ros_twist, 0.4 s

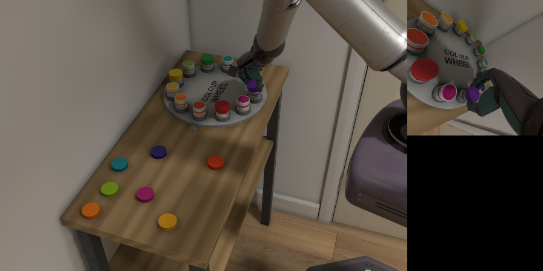R 530 -188 67, -12 -25 -96, 90 -43 0, 35, tips 15 22 124, 24 72 125, 6 72 125, -10 43 56, -22 41 51. Base. Camera 11 785 848, 44 -60 -66, -83 -56 -4

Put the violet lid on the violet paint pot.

twist: {linear: {x: -0.006, y: -0.008, z: -0.014}, angular: {x: 0.32, y: -0.16, z: 0.00}}
gripper: {position: 0.020}
thumb: {thumb_x: 0.000, thumb_y: 0.000, thumb_z: 0.000}
index: {index_x: 0.000, index_y: 0.000, index_z: 0.000}
middle: {middle_x: 0.000, middle_y: 0.000, middle_z: 0.000}
ring: {ring_x: 0.000, ring_y: 0.000, ring_z: 0.000}
little: {little_x: 0.000, little_y: 0.000, little_z: 0.000}
cmd_vel: {linear: {x: 0.000, y: 0.000}, angular: {z: 0.000}}
